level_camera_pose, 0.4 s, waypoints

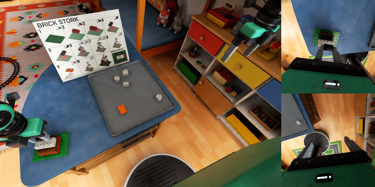R 393 301 399, 0 100 0, 93 0 37, 110. L -318 492 123, 0 100 1, 98 -1 19, 31. Base. Camera 607, 6 83 56, 100 -8 0
R598575350500600500593500537110 L421623281500600501598499519031 B500500500

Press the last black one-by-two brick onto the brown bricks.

L416628271500600501598500520020
